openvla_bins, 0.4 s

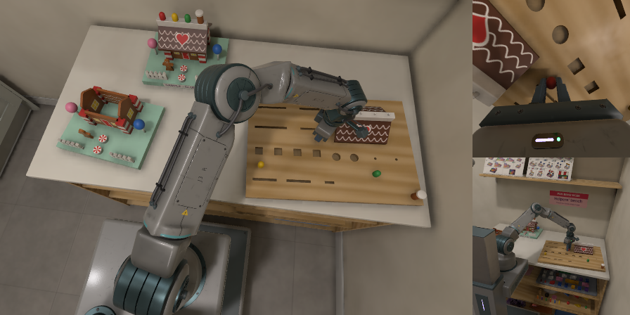R 285 -75 833, 0 34 94, -62 74 -27, 19. Base. Camera 797, 0 -34 -94

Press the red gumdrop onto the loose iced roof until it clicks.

140 104 88 128 130 134 0 128 128 128
